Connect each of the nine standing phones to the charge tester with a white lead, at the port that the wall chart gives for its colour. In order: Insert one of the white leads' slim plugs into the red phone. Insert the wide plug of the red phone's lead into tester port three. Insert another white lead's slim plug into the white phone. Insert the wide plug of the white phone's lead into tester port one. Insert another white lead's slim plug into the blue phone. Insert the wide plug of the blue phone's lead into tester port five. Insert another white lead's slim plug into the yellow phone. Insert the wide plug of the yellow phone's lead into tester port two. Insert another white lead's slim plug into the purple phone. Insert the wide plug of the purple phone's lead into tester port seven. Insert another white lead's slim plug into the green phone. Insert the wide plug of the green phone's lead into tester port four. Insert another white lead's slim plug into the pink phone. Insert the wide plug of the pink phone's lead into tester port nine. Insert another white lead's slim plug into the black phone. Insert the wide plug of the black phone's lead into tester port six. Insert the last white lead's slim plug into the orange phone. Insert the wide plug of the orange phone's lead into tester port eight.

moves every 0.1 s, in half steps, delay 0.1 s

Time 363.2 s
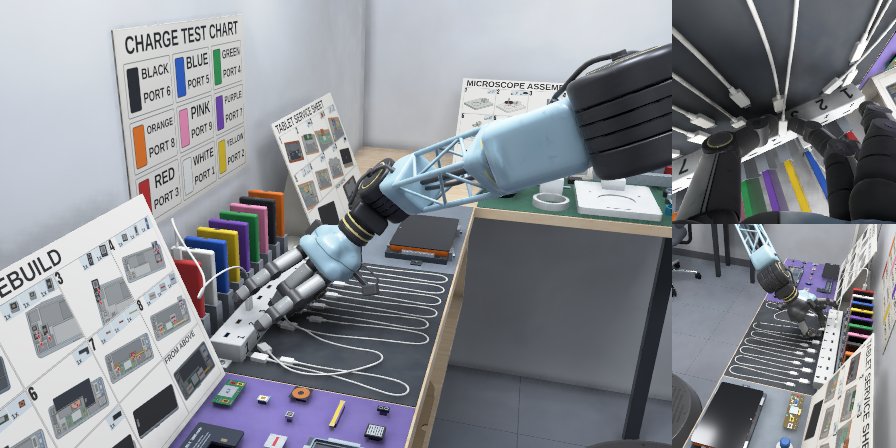C521 R479637497435576495458459419013t500479676i530604672m500516677r470603672e578534412

R503496501t500499500m500507501
R505490502m500506501
R512486500
R517482502t500501500i500506497m500500501r500506497
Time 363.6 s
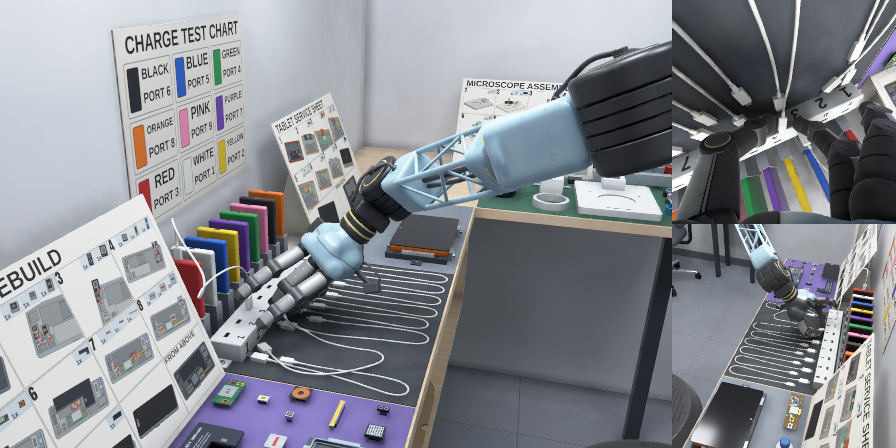C521 R480635498435576495458459419022t500477676i530604672m500522678r470603672e578533412

R519478501i500513492m500498500r500514492
R514480501i500515489r500516489
R507490501r500513490
Rr500509493
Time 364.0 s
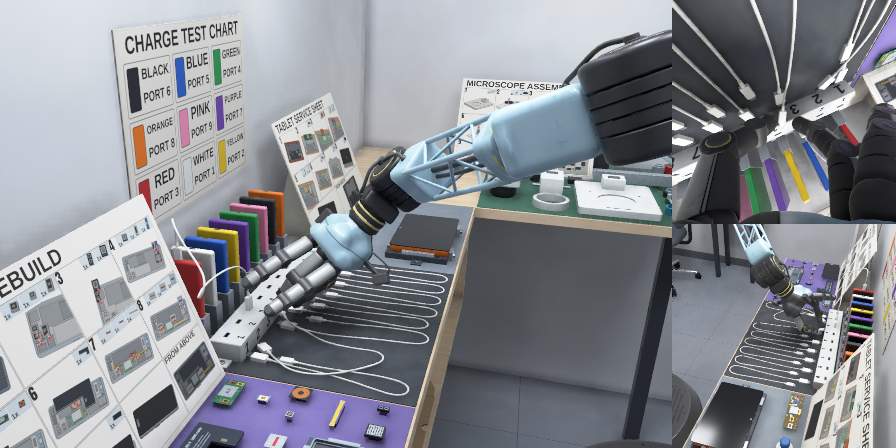C521 R483632498435576495458459419020t500478676i530617664m500521678r470617664e580530410

Ri500508493m500499500r500506495
hold
Rr500501499
hold
